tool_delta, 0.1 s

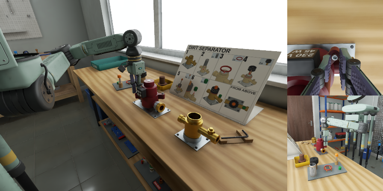R -51 295 654, 0 100 0, -55 0 83, 15. Base. Camera 390, -3 45 89, 100 7 0

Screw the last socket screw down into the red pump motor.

R501503500500500452501 B500500500
